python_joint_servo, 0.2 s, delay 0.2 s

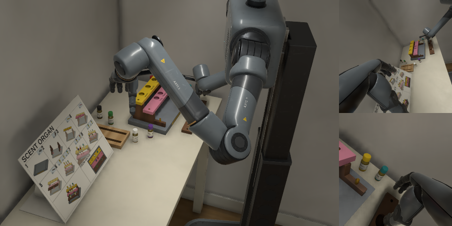R joints -39 14 -9 99 -25 -73 119, 185 -433 50, 1 3 -100, -25 -97 -3, 68, tips 17 5 124, 27 90 125, 6 89 125, -13 40 67. L joints 7 59 22 127 101 -99 -28, 431 303 521, 1 0 -100, -36 93 -1, 96, tips 17 13 122, 29 -106 123, 6 -107 125, -18 -107 121. Torso joints 925. Base. Camera 256 1427 1308, 3 -80 -59, -100 -7 4
right.servo_j([-0.682, 0.249, -0.150, 1.727, -0.435, -1.272, 2.075])
right.gripper.move(0.068)
right.move_thumb(0.017, 0.005, 0.124)
right.move_index(0.027, 0.090, 0.125)
right.move_middle(0.006, 0.089, 0.125)
right.move_ring(-0.013, 0.040, 0.067)
left.servo_j([0.128, 1.025, 0.388, 2.221, 1.760, -1.730, -0.492])
left.gripper.move(0.096)
left.move_thumb(0.017, 0.013, 0.122)
left.move_index(0.029, -0.106, 0.123)
left.move_middle(0.006, -0.107, 0.125)
left.move_ring(-0.018, -0.107, 0.121)
torso.move(0.925)
base.move(0.000, 0.000, 0.000)

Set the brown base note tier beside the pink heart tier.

right.servo_j([-0.639, 0.238, -0.155, 1.625, -0.448, -1.215, 2.111])
right.move_ring(-0.013, 0.040, 0.066)
left.servo_j([0.127, 1.024, 0.389, 2.221, 1.760, -1.730, -0.492])
